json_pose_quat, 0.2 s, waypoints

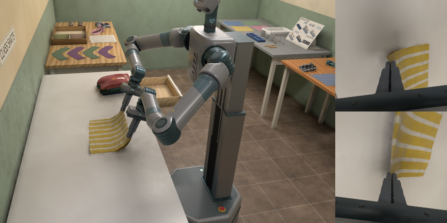R 502 -181 861, 38 1 -92, 92 0 38, 2. L 503 119 860, 39 0 -92, 92 1 39, 2. Base. Camera 679 1534 1805, -23 -84 -49, -97 24 4
{"right": {"position": [0.502, -0.181, 0.861], "rotation": [0.136, 0.693, 0.694, 0.140], "gripper": 0.002}, "left": {"position": [0.503, 0.119, 0.860], "rotation": [0.139, 0.691, 0.695, 0.139], "gripper": 0.002}, "base": [0.000, 0.000, 0.000]}

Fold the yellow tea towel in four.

{"right": {"position": [0.457, -0.181, 0.808], "rotation": [0.169, 0.686, 0.687, 0.172], "gripper": 0.000}, "left": {"position": [0.459, 0.119, 0.806], "rotation": [0.171, 0.684, 0.688, 0.172], "gripper": 0.000}, "base": [0.000, 0.000, -0.001]}
